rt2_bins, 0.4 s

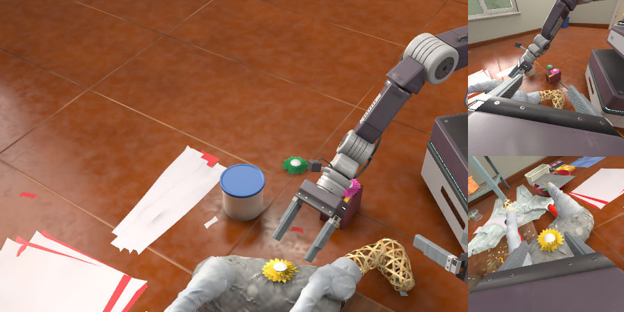R 672 118 202, 66 51 -56, 53 -84 -14, 88. L 411 270 342, 26 -89 -38, -94 -14 -31, 110. Camera 905 930 1287, -10 -72 -69, -98 17 -4

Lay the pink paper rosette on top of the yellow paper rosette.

0 106 102 128 121 131 136 51 128 128 128 128 128 128 0
